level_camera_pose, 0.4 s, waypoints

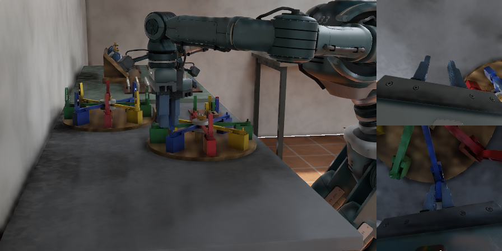R -45 321 1339, 0 100 0, 81 0 -58, 12. L -58 256 1078, -1 100 0, -19 0 98, 40. Base. Camera 427, 0 24 97, 100 0 0
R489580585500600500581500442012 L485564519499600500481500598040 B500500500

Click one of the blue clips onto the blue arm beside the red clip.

R489583585500600501581500441000
